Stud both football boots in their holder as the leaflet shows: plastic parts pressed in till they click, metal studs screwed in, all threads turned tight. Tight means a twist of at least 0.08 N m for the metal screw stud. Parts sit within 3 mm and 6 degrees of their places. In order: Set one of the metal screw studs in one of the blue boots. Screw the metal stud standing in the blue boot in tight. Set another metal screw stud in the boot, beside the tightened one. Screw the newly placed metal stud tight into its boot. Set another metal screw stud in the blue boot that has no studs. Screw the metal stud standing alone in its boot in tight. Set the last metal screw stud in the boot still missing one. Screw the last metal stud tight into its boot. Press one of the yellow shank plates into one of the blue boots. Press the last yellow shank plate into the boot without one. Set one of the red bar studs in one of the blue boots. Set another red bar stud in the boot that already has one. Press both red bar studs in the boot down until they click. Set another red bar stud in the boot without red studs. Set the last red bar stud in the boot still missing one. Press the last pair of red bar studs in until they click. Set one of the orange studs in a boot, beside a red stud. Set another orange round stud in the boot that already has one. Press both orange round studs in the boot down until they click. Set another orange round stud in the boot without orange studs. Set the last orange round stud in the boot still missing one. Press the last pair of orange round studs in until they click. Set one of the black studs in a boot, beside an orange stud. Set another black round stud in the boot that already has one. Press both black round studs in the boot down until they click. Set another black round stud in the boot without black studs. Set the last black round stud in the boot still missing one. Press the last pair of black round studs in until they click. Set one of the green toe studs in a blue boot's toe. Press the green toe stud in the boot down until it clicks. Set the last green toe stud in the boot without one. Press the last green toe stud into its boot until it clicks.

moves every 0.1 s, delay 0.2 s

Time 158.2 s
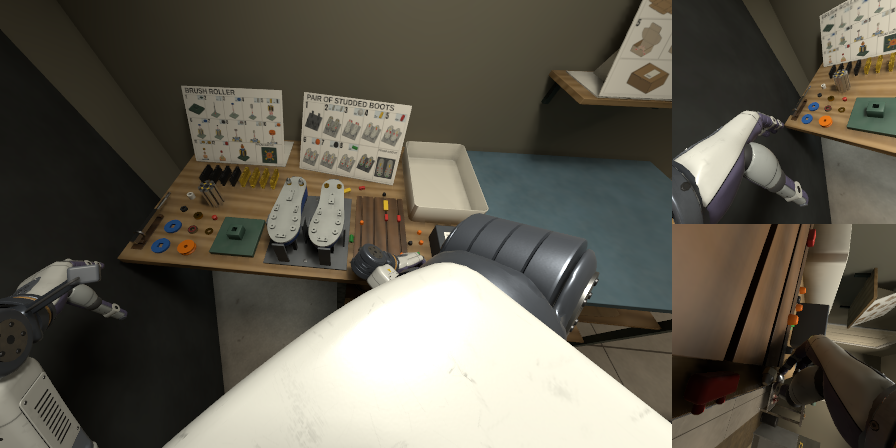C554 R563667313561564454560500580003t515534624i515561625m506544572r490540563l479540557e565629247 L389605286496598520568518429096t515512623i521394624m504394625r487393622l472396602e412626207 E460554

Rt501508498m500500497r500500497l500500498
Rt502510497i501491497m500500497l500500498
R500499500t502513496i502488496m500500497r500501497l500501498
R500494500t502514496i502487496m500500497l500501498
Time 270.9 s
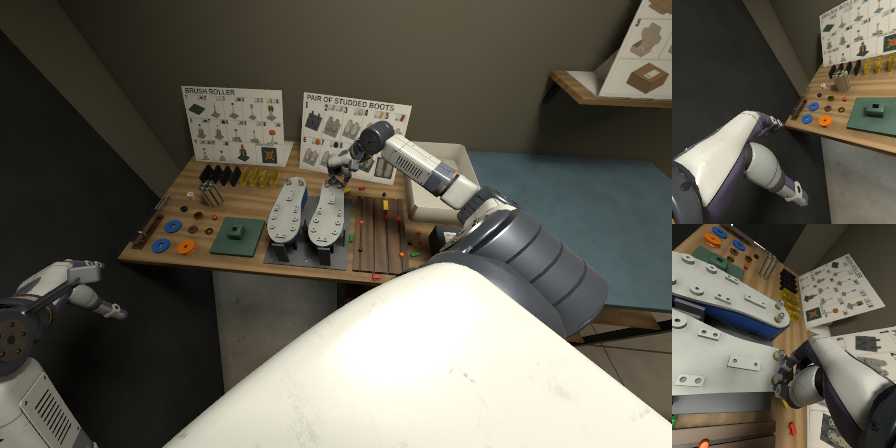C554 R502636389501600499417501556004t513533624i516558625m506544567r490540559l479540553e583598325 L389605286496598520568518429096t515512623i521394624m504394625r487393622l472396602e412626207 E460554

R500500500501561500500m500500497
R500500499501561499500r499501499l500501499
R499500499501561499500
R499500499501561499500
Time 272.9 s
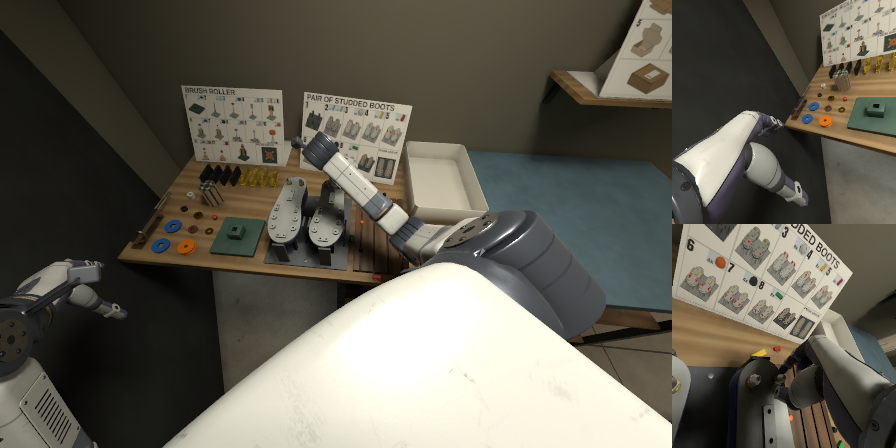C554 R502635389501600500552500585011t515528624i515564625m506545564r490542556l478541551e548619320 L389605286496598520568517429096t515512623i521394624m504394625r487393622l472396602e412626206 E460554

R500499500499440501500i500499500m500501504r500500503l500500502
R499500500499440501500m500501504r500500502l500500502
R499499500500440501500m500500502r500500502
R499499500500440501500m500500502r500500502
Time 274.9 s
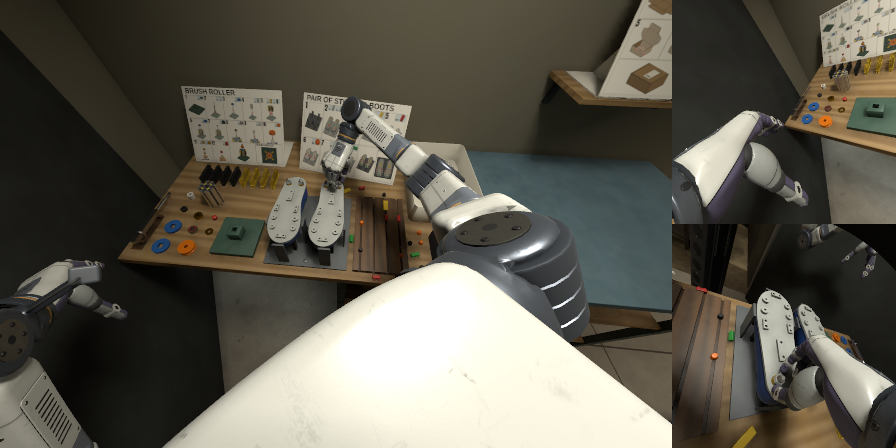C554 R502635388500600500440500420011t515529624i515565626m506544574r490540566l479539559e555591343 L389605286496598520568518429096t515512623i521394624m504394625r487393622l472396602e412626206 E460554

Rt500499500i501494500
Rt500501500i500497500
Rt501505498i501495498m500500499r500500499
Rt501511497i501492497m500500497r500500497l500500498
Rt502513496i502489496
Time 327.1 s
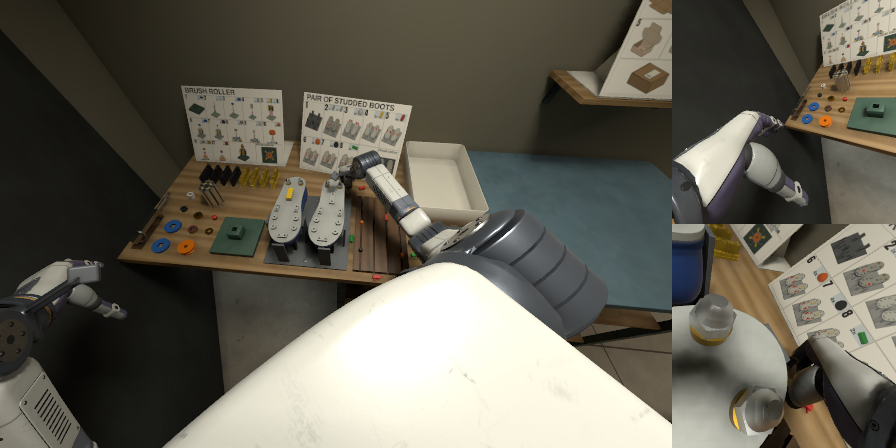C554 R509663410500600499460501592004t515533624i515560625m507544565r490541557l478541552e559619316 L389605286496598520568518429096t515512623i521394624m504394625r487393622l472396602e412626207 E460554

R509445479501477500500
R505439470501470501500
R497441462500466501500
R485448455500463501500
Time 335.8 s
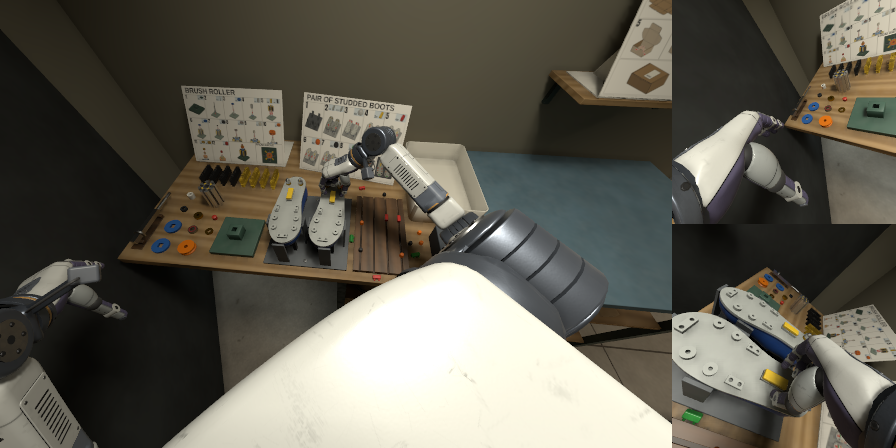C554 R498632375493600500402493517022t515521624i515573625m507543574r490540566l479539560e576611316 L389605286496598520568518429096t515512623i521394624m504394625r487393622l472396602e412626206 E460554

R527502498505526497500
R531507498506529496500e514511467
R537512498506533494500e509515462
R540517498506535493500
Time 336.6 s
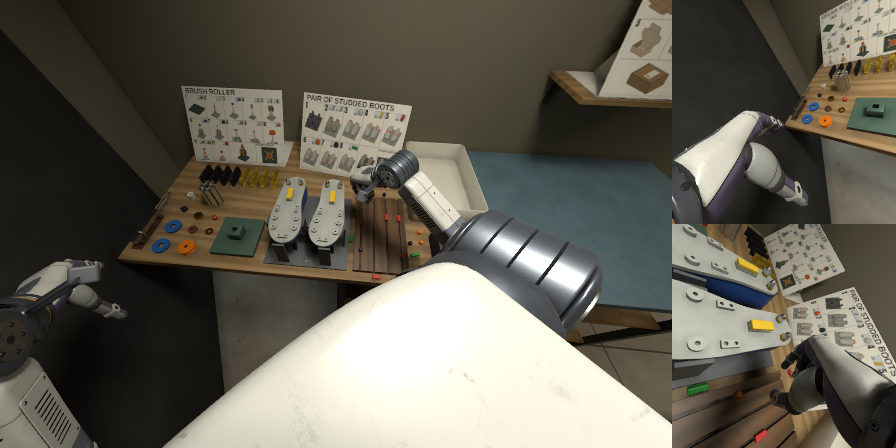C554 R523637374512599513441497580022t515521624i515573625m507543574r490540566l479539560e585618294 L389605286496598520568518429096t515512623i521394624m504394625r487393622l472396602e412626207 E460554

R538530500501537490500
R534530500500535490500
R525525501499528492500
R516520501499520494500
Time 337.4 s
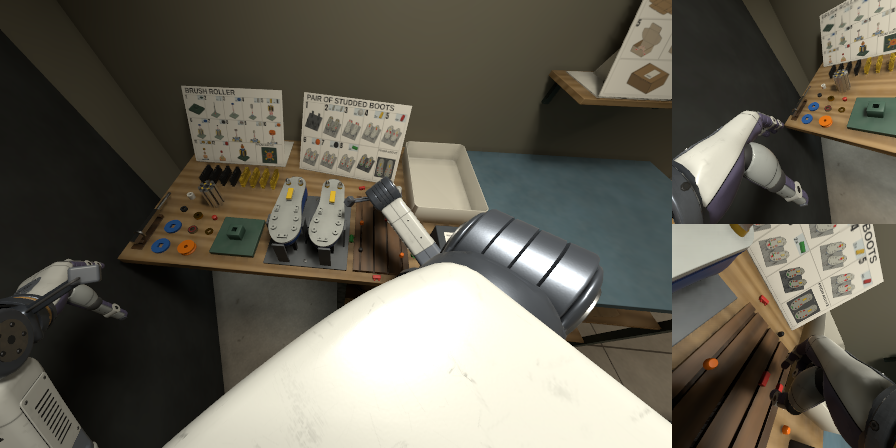C554 R545654373534594496511500599022t515521624i515573625m507543574r490540566l479539560e572628283 L389605286496598520568518429096t515512623i521394624m504394625r487393622l472396602e412626206 E460554

R499501500
R499508500
R499515501
R500518500500500499500
R500515500
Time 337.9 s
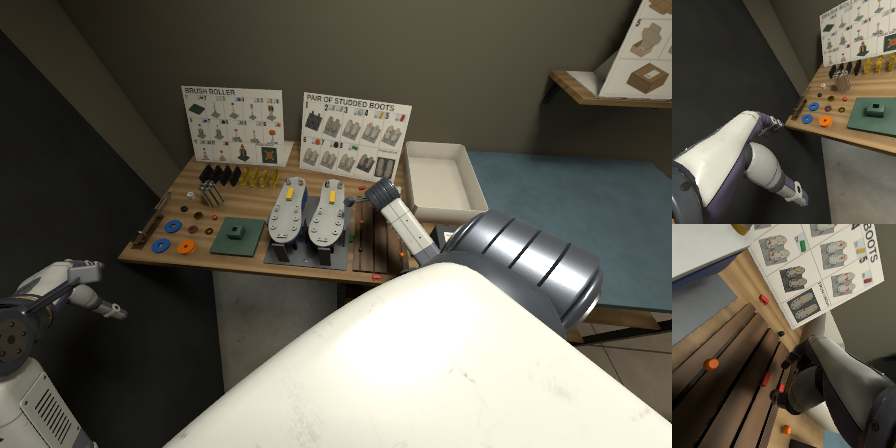C554 R545655373534594496511500599022t515521624i515573625m507543574r490540566l479539560e571628283 L389605286496598520568518429096t515512623i521394624m504394625r487393622l472396602e412626206 E460554

R500512500
R500510500
hold
R500503500
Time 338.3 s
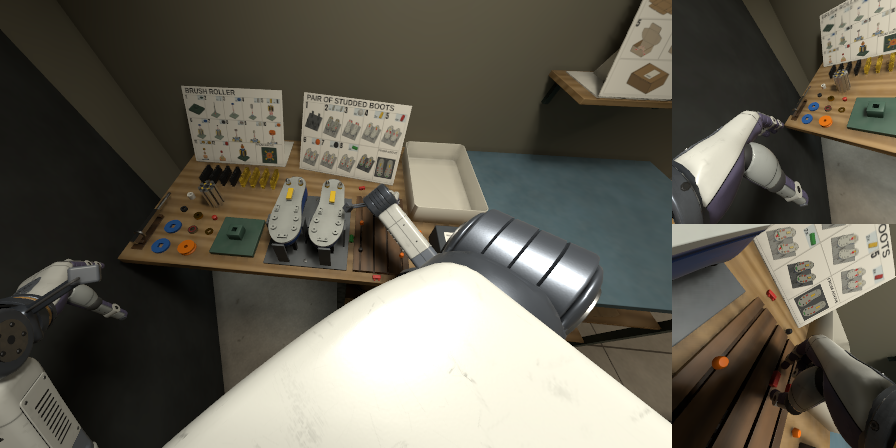C554 R545662373535594496511500599022t515521624i515573625m507543574r490540566l479539560e570629282 L389605286496598520568518429096t515512623i521394624m504394625r487393622l472396602e412626206 E460554

hold
hold
hold
Rt500505500i500495500
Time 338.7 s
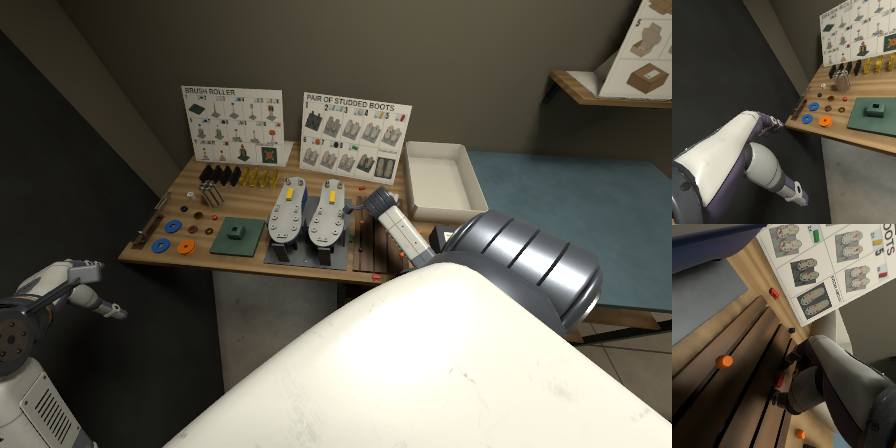C554 R545663373535594496511500599022t515521624i515573625m507543574r490540566l479539560e570629281 L389605286496598520568518429096t515512623i521394624m504394625r487393622l472396602e412626206 E460554

hold
Ri500495500
Rt500504500i500495500
Rt500504500i500495500
Rt500504500i500494500
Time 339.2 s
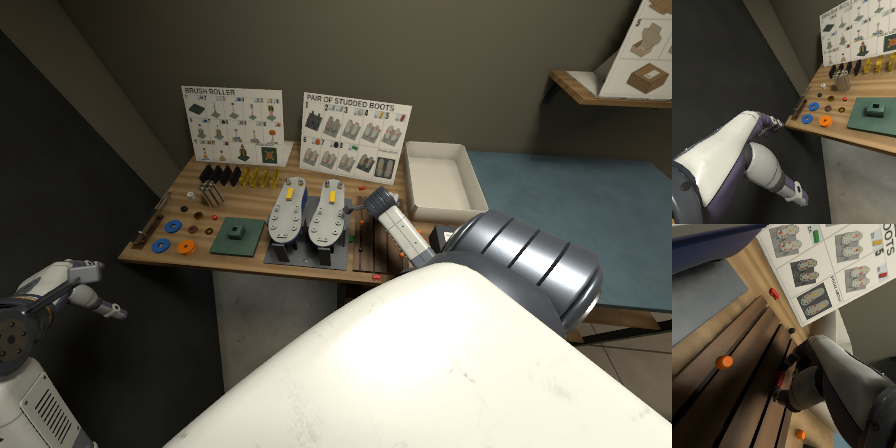C554 R545663373535594496511500599014t515527624i515567626m507543574r490540566l479539560e570629281 L389605286496598520568518429096t515512623i521394624m504394625r487393622l472396602e412626206 E460554

Rt501502499i501496499
Rt501507498i502491497m500500498r500500499l500500498
R500500500t501513496i502487495m500500497r500500497l501500497
Rt501515496i502487496m500500497
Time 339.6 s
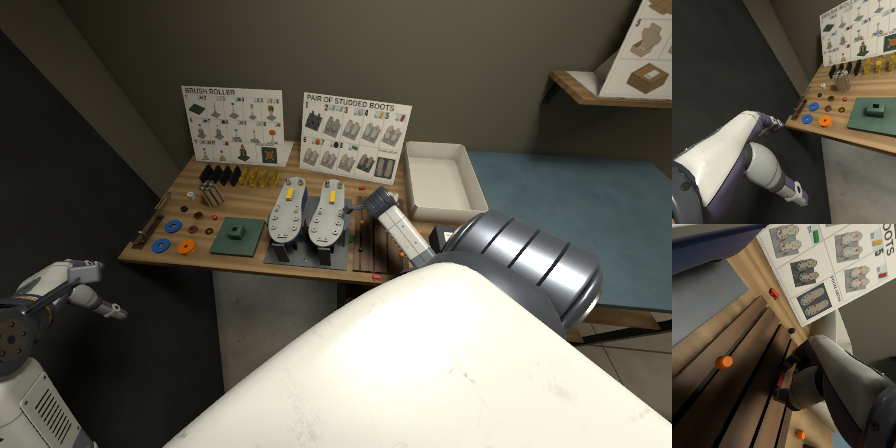C554 R545663373535594496511500599012t515527624i515565626m507543574r490540566l479539560e570629281 L389605286496598520568518429096t515512623i521394624m504394625r487393622l472396602e412626207 E460554

Rm500500497r500500497l501501497
Rm500500497r500500497
Rm500500497l500500498
Rm500500497r500500497l500500498
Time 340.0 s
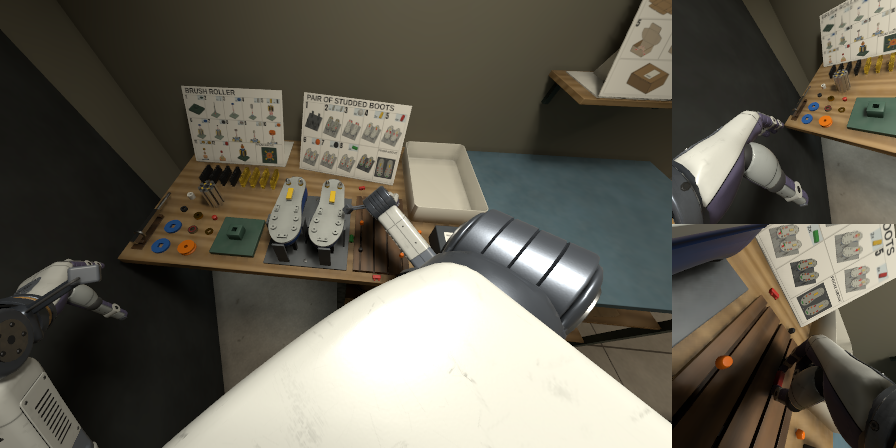C554 R545663373535594496511500599011t515528624i516564625m507544569r490540562l479540555e570629281 L389605286496598520568518429096t515512623i521394624m504394625r487393622l472396602e412626206 E460554

hold
R500499500m500500497r500501497l500501498
R500493500
R499486500m500500497l500501498
R494478500t502514496m500501498r499501499
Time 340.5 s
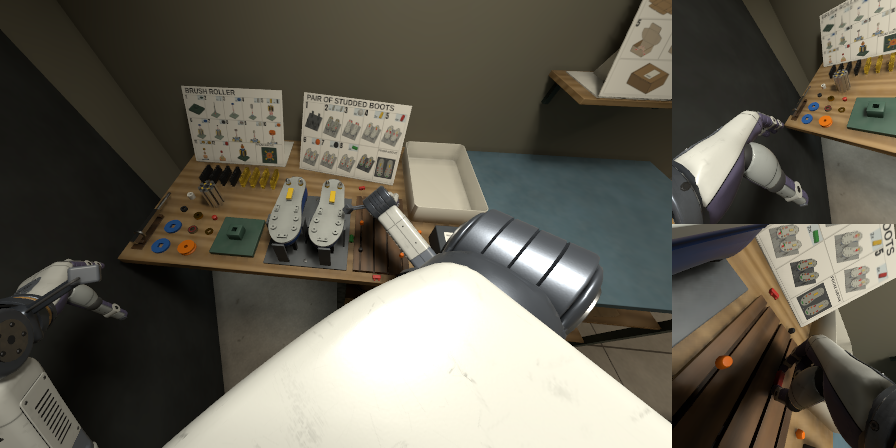C554 R545663373535594496511500599011t515528624i516564625m507544566r491541558l479540553e570629281 L389605286496598520568518429096t515512623i521394624m504394625r487393622l472396602e412626206 E460554

R487472499
R472465497
R458460496r500501499l500501499
R446460495
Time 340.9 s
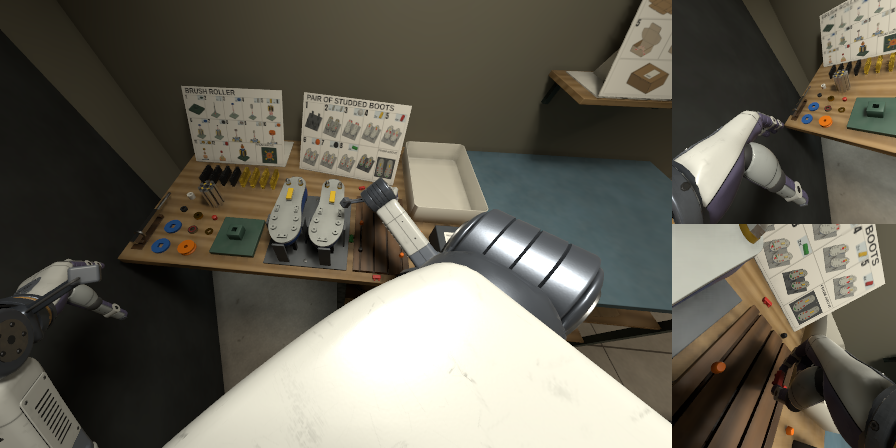C554 R542654373535594496511500599011t515528624i516564625m507545563r490542557l478541551e569629284 L389605286496598520568518429096t515512623i521394624m504394625r487393622l472396602e412626207 E460554

R441463494e457501534
R437467494499500499500e452498534
R436469494e441498527
R434472494e432497518
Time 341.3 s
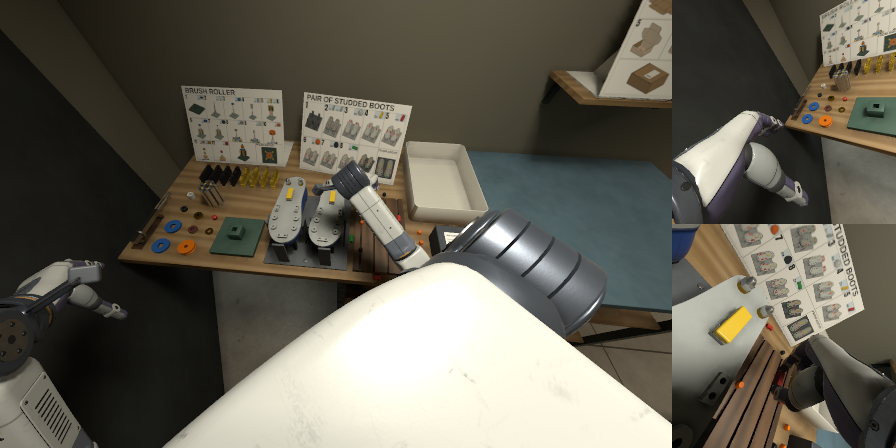C554 R521638371535594497511500599011t515529624i516564625m507545563r490542556l478542551e556630295 L389605286496598520568518429096t515512623i521394624m504394625r487393622l472396602e412626207 E460554

R433474493500500499500e430494511
R431477493e428489504
R431480494e428485498
R430485494e435482497
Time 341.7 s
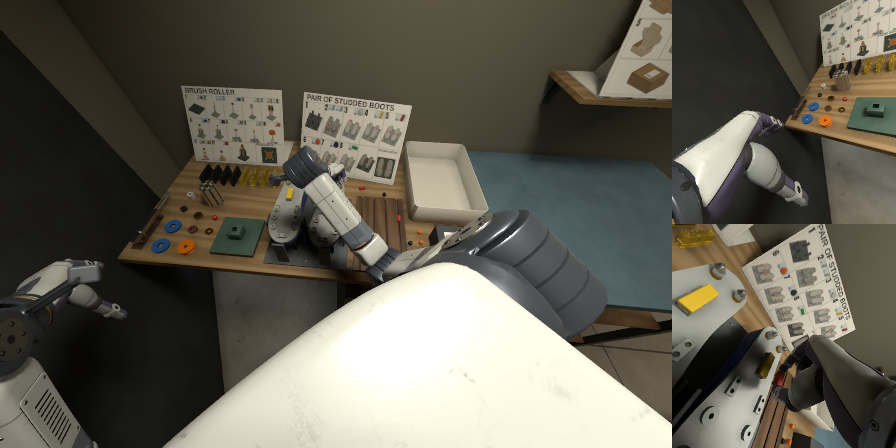C554 R495627369536593496511500599011t515529624i516564625m507545563r490542556l478542551e532629303 L389605286496598520568518429096t515512623i521394624m504394625r487393622l472396602e412626207 E460554

R430490493
R430500493500500499500e457477505
R435511494e470478511
R453522496e488486514
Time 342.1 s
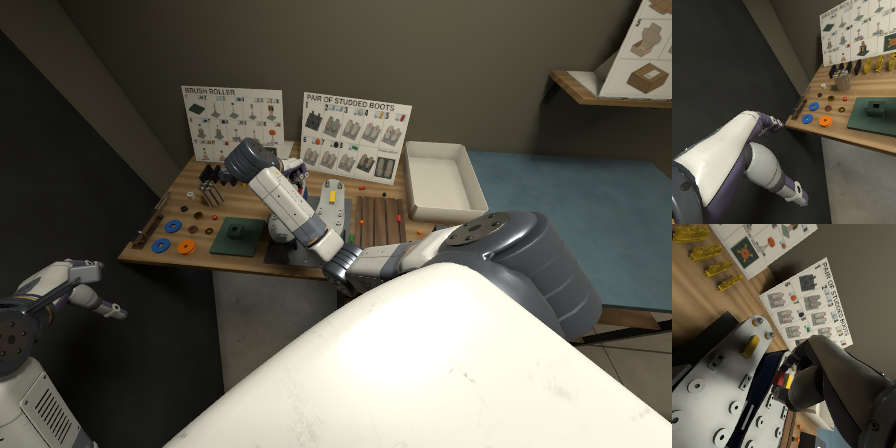C554 R464622366537593496511500599011t515529624i516564625m507545563r490542556l478542551e502620304 L389605286496598520568518429096t515512623i521394624m504394625r487393622l472396602e412626207 E460554

R474527498e501495512
R492521500e507500507
hold
hold
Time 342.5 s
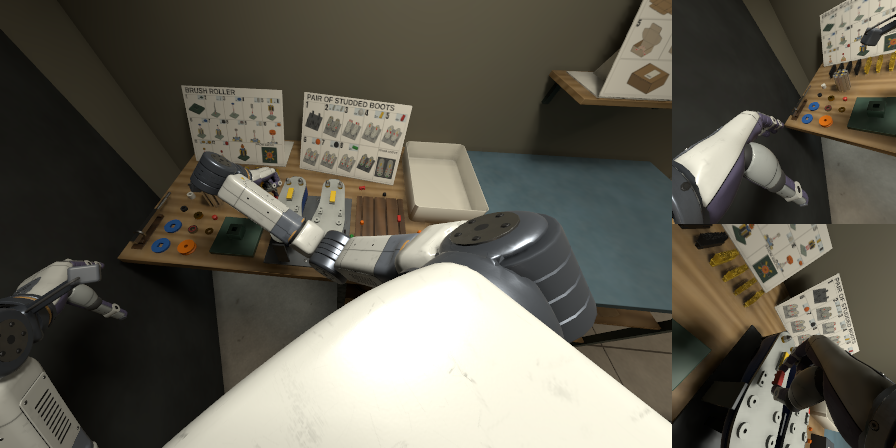C554 R451630365538592496511500599011t515529624i516564625m507545563r490542556l478542551e499615308 L389605286496598520568518429096t515512623i521394624m504394625r487393622l472396602e412626206 E460554

hold
hold
R500502500500499501500
R501504500501499502500
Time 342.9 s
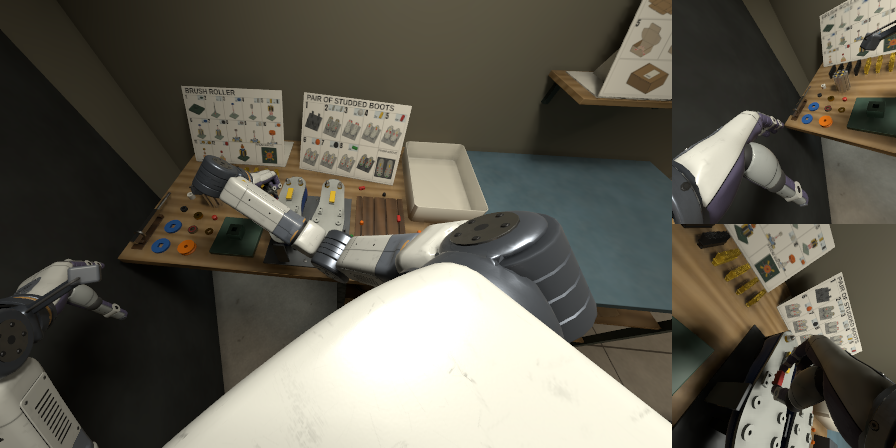C554 R451631365537593496511500599011t515529624i516564625m507545563r490542556l478542551e500616309 L389605286496598520568518429096t515512623i521394624m504394625r487393622l472396602e412626207 E460554

R501505499502499503500e508504500
R501506499502499503500e509504501
R500506499e508503503
R500506500e505501504
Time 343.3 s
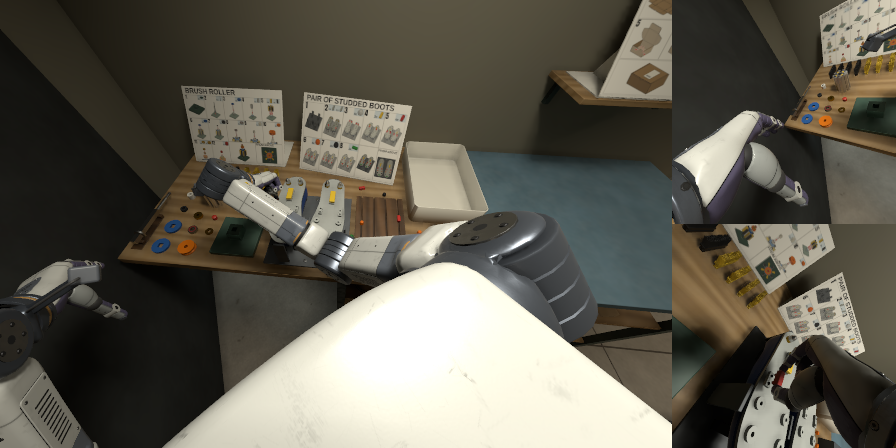C554 R451633365534594498510498600011t515529624i516564625m507545563r490542556l478542551e502617308 L389605286496598520568518429096t515512623i521394624m504394625r487393622l472396602e412626206 E460554

R499504500e503500504
hold
R499500500
R501500501
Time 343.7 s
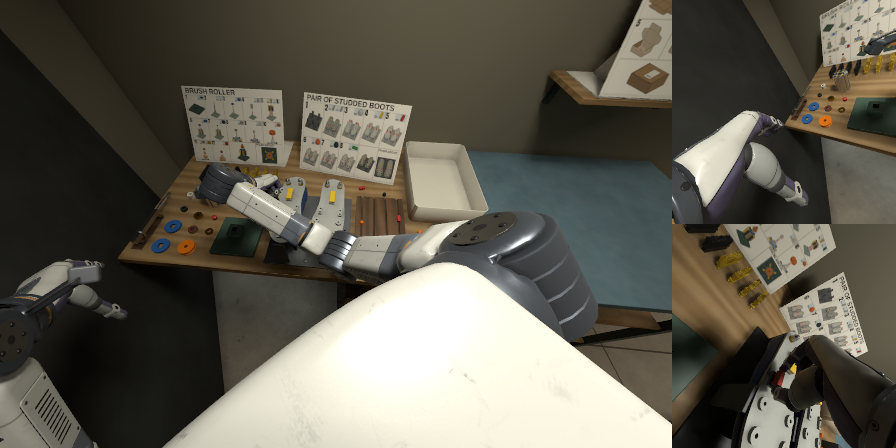C554 R451635365534594499509498600011t515529624i516564625m507545563r490542556l478542551e504617309 L389605286496598520568518429096t515512623i521394624m504394625r487393622l472396602e412626206 E460554

hold
R502500499
R501500498
R500501498
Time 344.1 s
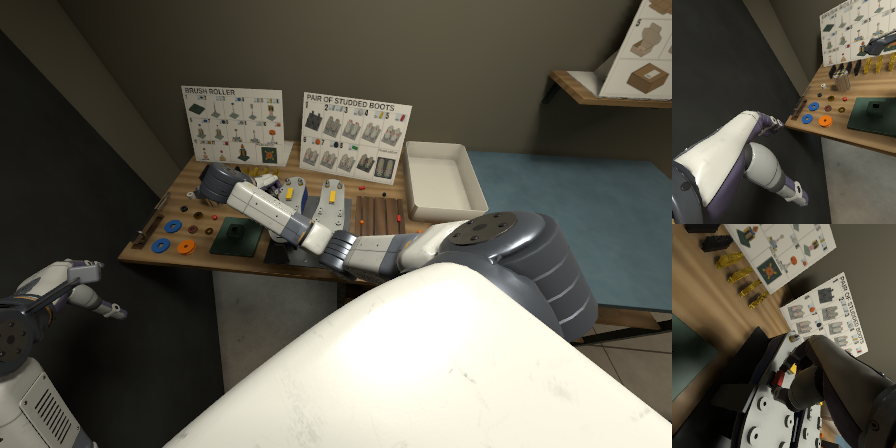C554 R451634365534594499509498600011t515529624i516564625m507545563r490542556l478542551e504618309 L389605286496598520568518429096t515512623i521394624m504394625r487393622l472396602e412626207 E460554

R499502500
hold
R499502501
hold
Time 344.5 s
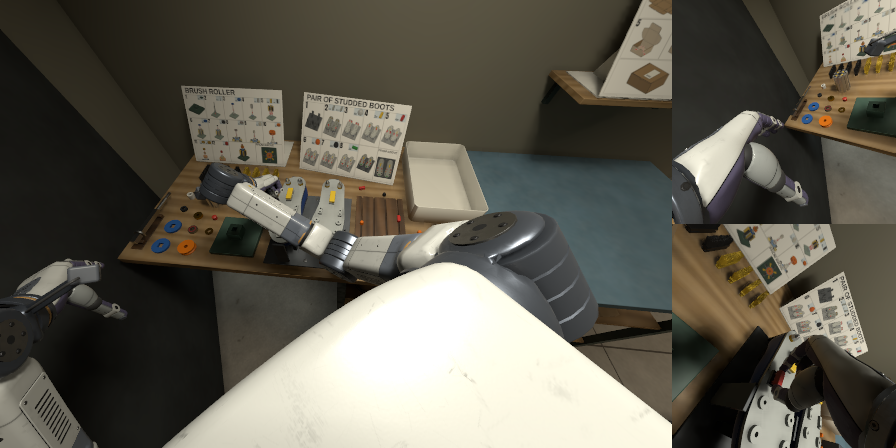C554 R451635365534594499509498600011t515529624i516564625m507545563r490542556l478542551e504618309 L389605286496598520568518429096t515512623i521394624m504394625r487393622l472396602e412626207 E460554

hold
hold
Rt501507498i500493498
Rt500501500i500499500
Rt500498500i500502500
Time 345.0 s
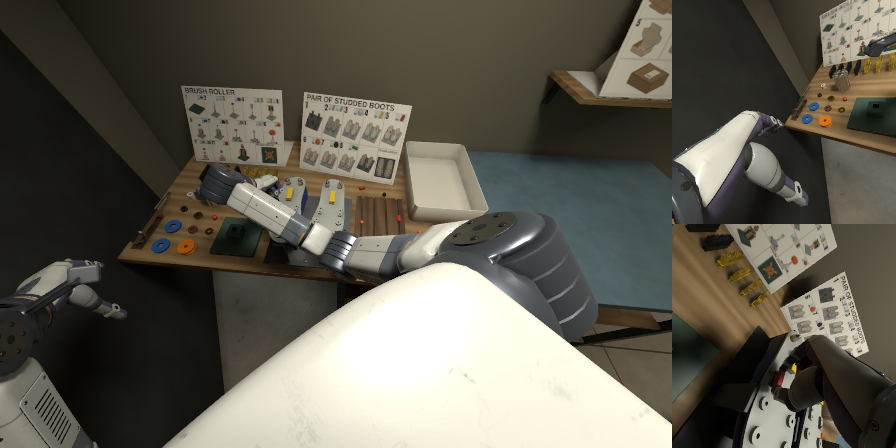C554 R451635365534594498509498600011t515529624i516564625m507545563r490542556l478542551e504618309 L389605286496598520568518429096t515512623i521394624m504394625r487393622l472396602e412626207 E460554

Rt500496500i501504500
hold
Ri500503500m500500501
Rm500499505r500498503l500499501
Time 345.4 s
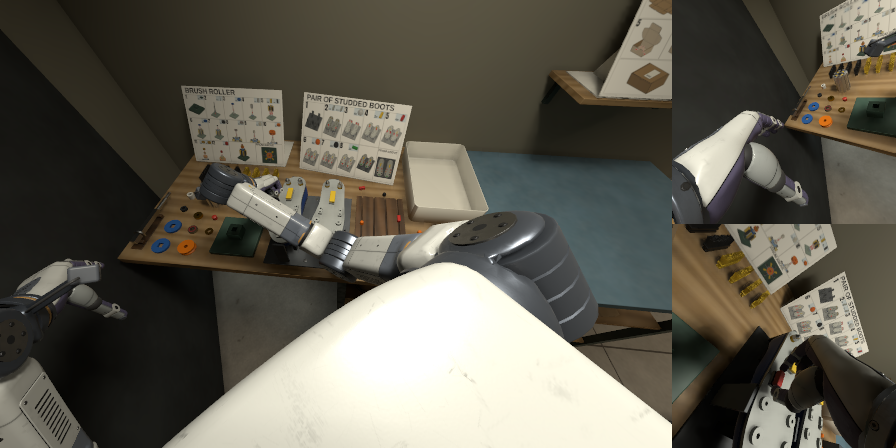C554 R451635365534594499509498600015t515526624i516567625m507545563r490542556l478542551e504618309 L389605286496598520568518429096t515512623i521394624m504394625r487393622l472396602e412626207 E460554

Rt500499500m500498507r500498506l501498505
Ri499501500m500499507r500499505l501497505
Rm499500506r500500503l501498505
R501497500r500500502l500500503
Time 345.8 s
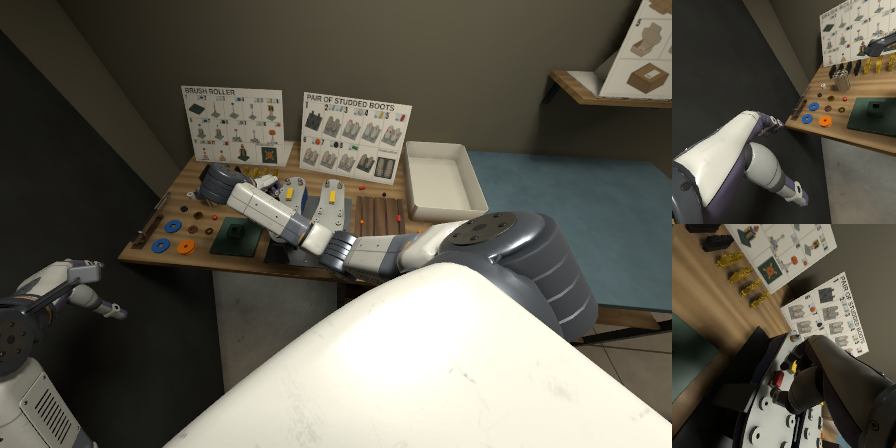C554 R451635365534594499509498600017t515524624i516570625m507543568r490540559l478541552e504618309 L389605286496598520568518429096t515512623i521394624m504394625r487393622l472396602e412626207 E460554

R503492500r500500502l500500503
R503489500r500500502
Rr500500502l500500502
Rr500500502
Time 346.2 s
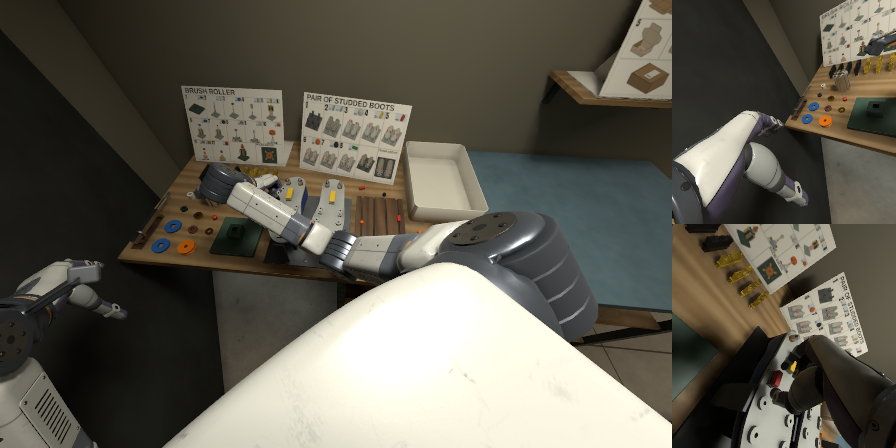C554 R451634365534594499509498600018t515524624i515571625m506543573r490540563l479539558e504617310 L389605286496598520568518429096t515512623i521394624m504394625r487393622l472396602e412626207 E460554

Rr500500502
hold
R502500500500499500500t500503501i500495500m500501501
R514497501500493500500
R529493502500485500500t500504500i500495500
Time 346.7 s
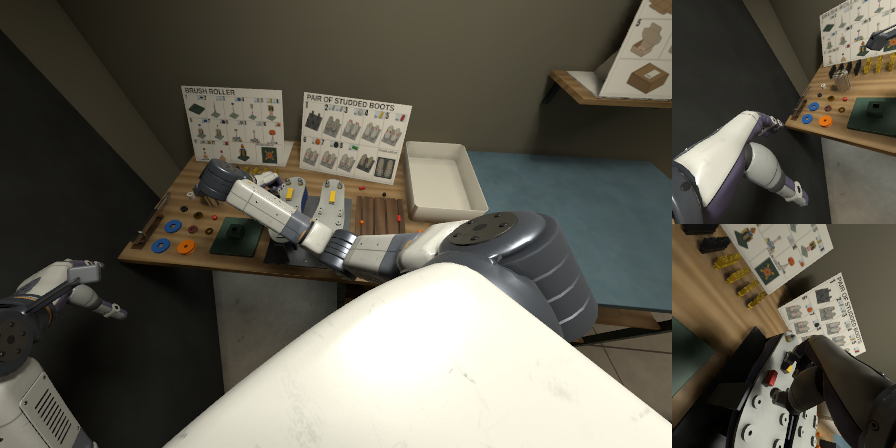C554 R452632365534594499509498600018t515524624i515571625m506543573r490540566l478539560e504617310 L389605286496598520568518429096t515512623i521394624m504394625r487393622l472396602e412626207 E460554

R550492504500477500500t500503499i500496499
R564494504499472500500t500508498i501492498m500500498r500500498l501500498
R573497504499471499500t500502500i500498500m500499500r499500500l501500500
R574499504500471499500t500505499i501495499m500500499r500500499l500500499e595505496
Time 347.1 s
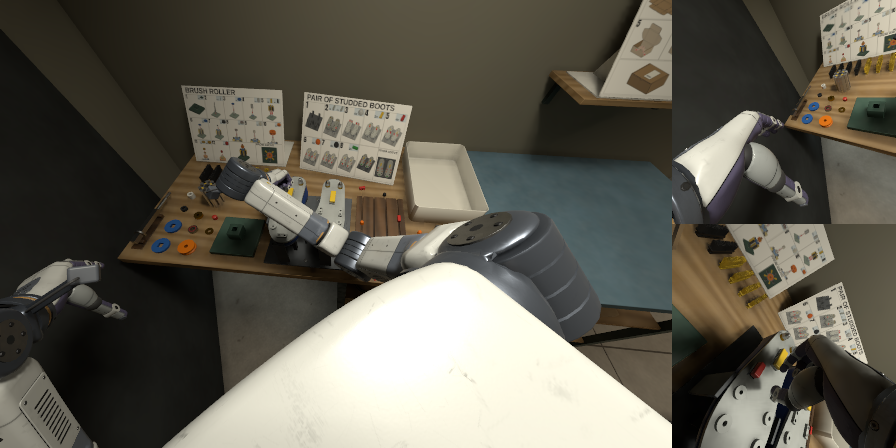C554 R462630366534594505492498600012t516528624i515566625m506544574r490540566l478539560e516622311 L389605286496598520568518429096t515512623i521394624m504394625r487393622l472396602e412626207 E460554

R573502504500472500500t499497501i499504501m500500501r500500501l500500501e600496491
R573504504499472500500
R572506504499473500500i499504501
R573507504499472500500
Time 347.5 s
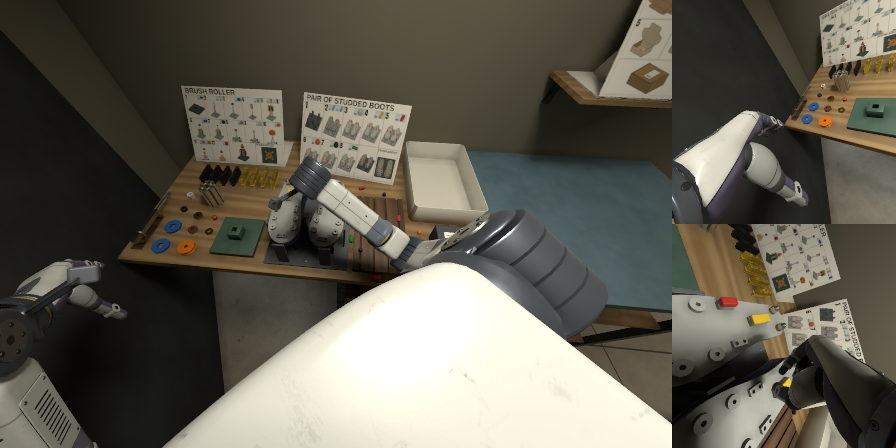C554 R493630368529594518450499587007t515531624i516563625m506543573r490540565l479539559e562623307 L389605286496598520568518429096t515512623i521394624m504394625r487393622l472396602e412626206 E460554

R572510503499472500500e587459461
R571513503499472500500e573456457
R571517504500472500500e559456458
R570521505500472500500e547456465
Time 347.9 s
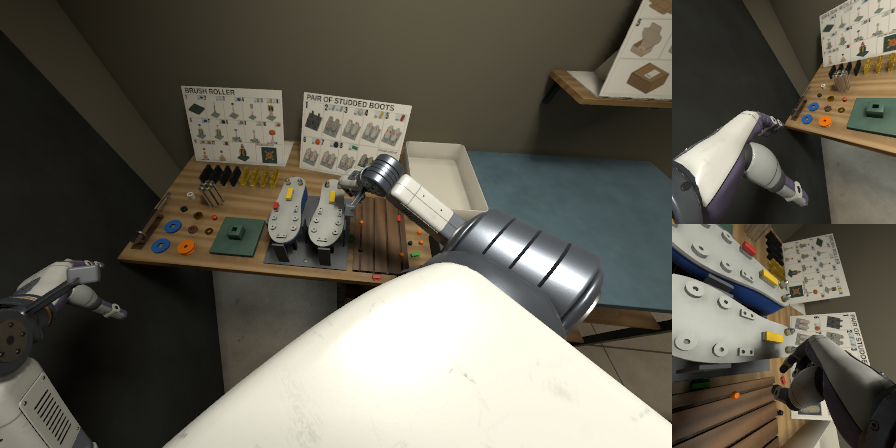C554 R518632369522594526424500565011t515529624i515565625m506544574r490540566l479539560e590612298 L389605286496598520568518429096t515512623i521394624m504394625r487393622l472396602e412626206 E460554

R566529505500472500500e532465474
R561535505500472500500e518477485
R544537504500478500500e506492494
R525534503500486500500e499502500
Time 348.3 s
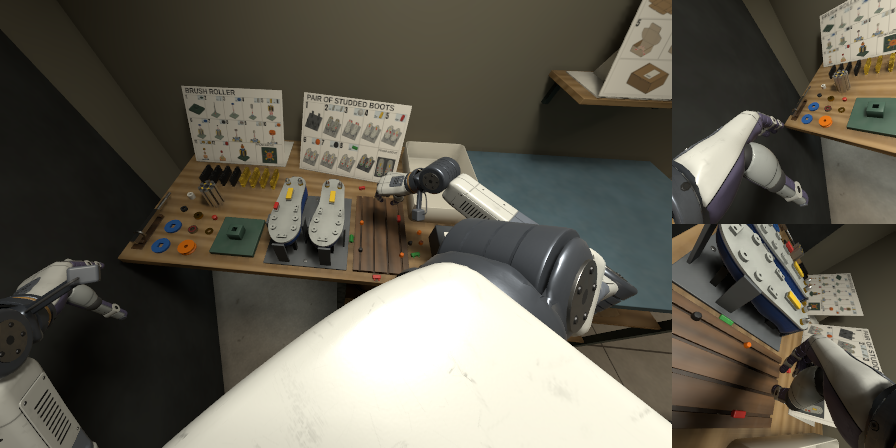C554 R544641371511594532405500533011t515529624i515565625m506544574r490540566l479539560e609596284 L389605286496598520568518429096t515512623i521394624m504394625r487393622l472396602e412626207 E460554

R509523500500493500500
hold
R500502499
hold
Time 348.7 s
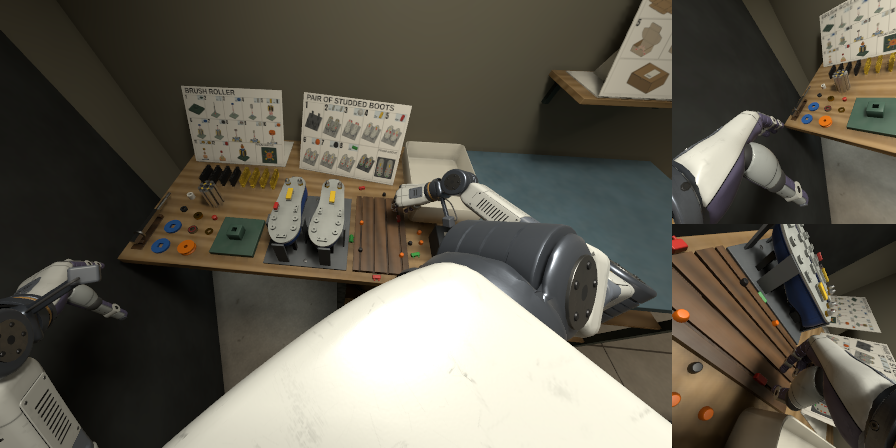C554 R557653372504594534401500511011t515529624i515565625m506544574r490540566l479539560e610595282 L389605286496598520568518429096t515512623i521394624m504394625r487393622l472396602e412626206 E460554

hold
R500508499500498499500
R501515498500497499500
R501519498
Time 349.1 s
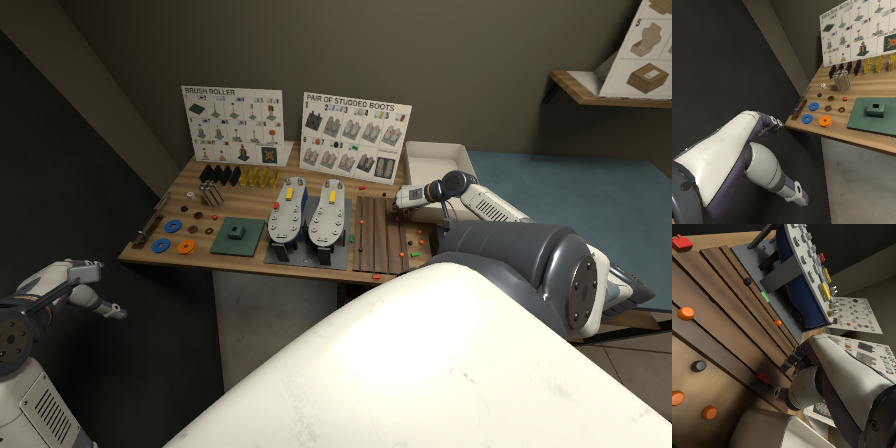C554 R557654372504594534401500511011t515529624i515565625m506544574r490540566l479539560e610595282 L389605286496598520568518429096t515512623i521394624m504394625r487393622l472396602e412626207 E460554

R500517499
R500514500
R500510500
R500506500
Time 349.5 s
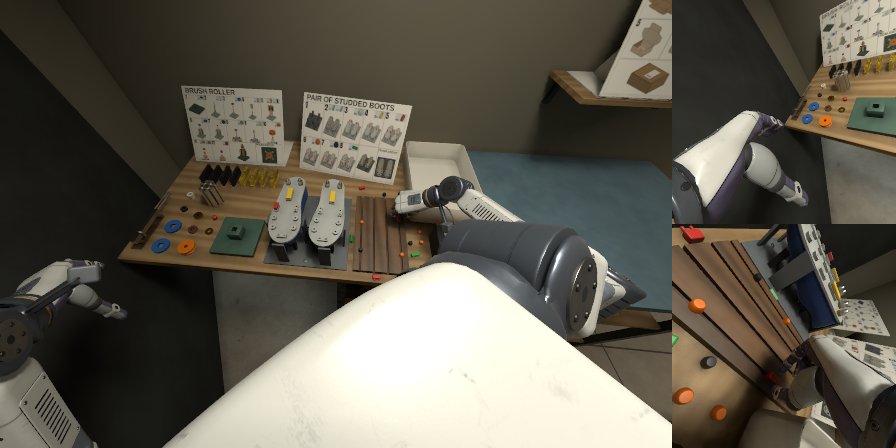C554 R557660371503594534400501508011t515529624i515565625m506544574r490540566l479539560e609597282 L389605286496598520568518429096t515512623i521394624m504394625r487393622l472396602e412626207 E460554

hold
hold
hold
hold
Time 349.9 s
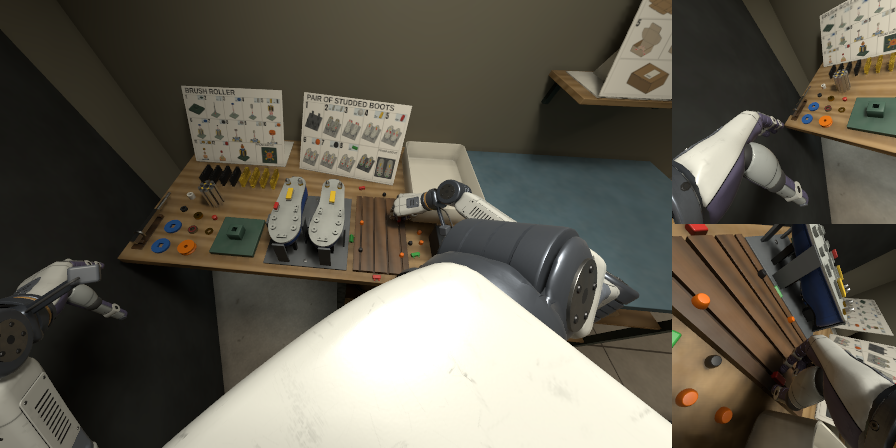C554 R557663371503594534400501508011t515529624i515565625m506544574r490540566l479539560e608598282 L389605286496598520568518429096t515512623i521394624m504394625r487393622l472396602e412626207 E460554

hold
R500501500
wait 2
Rt500505500i500496500
hold
Rt500505500i500495500
R501502500t500505500i501494500
Rt500504500i501494500
Rt500505500i501493500
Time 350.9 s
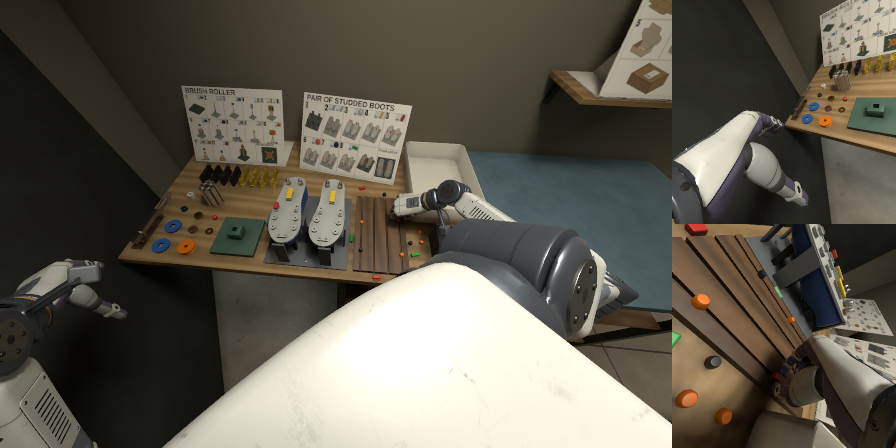C554 R557663371503594534400500508004t515534624i515562626m506544574r490540566l479539560e608599282 L389605286496598520568518429096t515512623i521394624m504394625r487393622l472396602e412626207 E460554

R501502500t500499500i501492499
Rt501504499i501493498
Rt501510496i502488495m500500498r500500498l500500498
Rt502517494i503485494m500500497r500500497
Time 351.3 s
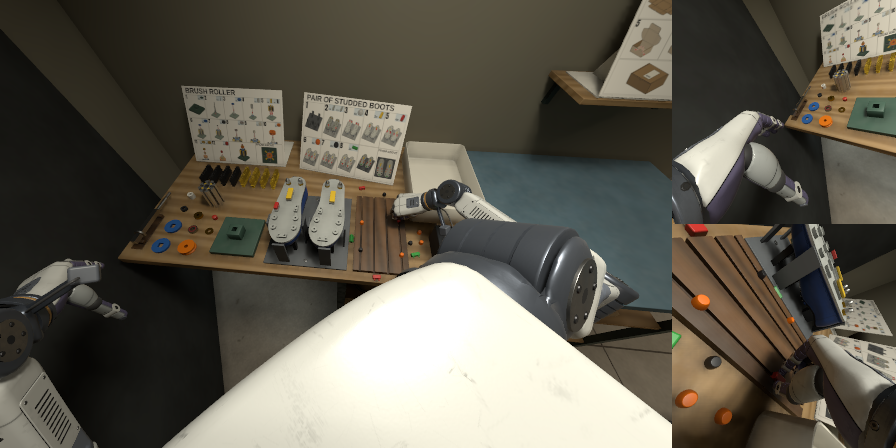C554 R557662372503594535400500508002t515534625i516558627m506544574r490540566l479539560e608599282 L389605286496598520568518429096t515512623i521394624m504394625r487393622l472396602e412626207 E460554

Rm500500497l501500497
Rm500500497r500500497
Rm500500497r500500497l501501498
R501502500499499500500m500500497l500500498
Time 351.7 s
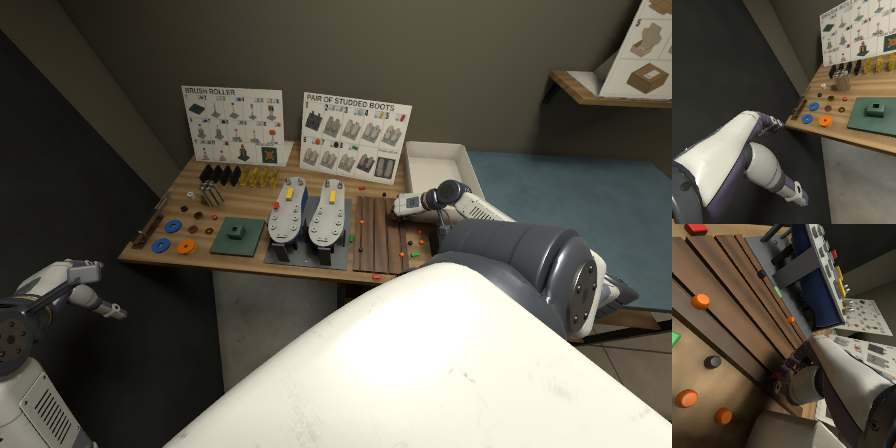C554 R557662372503594535400500508000t515536624i516558626m506544571r490540563l479539557e608599282 L389605286496598520568518429096t515512623i521394624m504394625r487393622l472396602e412626207 E460554

Rm500500497r500500497l500500498
hold
R501501499m500500497r500501497l500501498
R501496499
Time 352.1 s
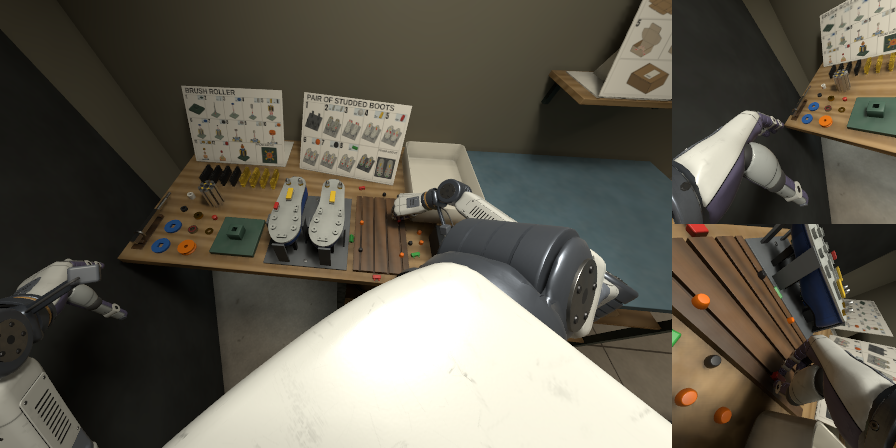C554 R557662372503594534400500507000t515536624i516558626m506544567r490540560l479540554e608599283 L389605286496598520568518429096t515512623i521394624m504394625r487393622l472396602e412626207 E460554

R500489499m500500497r500501498l500501498
R496480500t502512496i502486495m500501498r500501498l500501498
R489474500t501508498i500491497m500501498
R475469498500501499500t501507498i500492497m500501500r499502500
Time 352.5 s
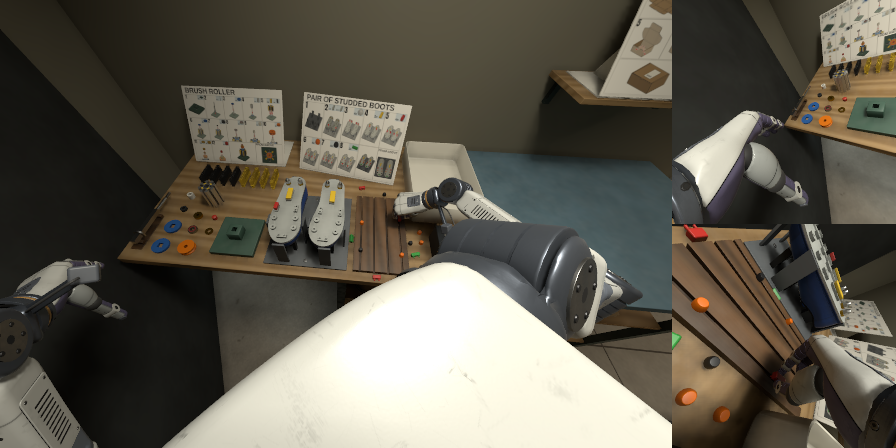C554 R557659371503594534400500508000t515536624i517558626m506544564r490541557l478541552e609597282 L389605286496598520568518429096t515512623i521394624m504394625r487393622l472396602e412626206 E460554

R462467497m500500501r499501501l500500501
R450467495i501493498
R443468495500500499500
R439471494
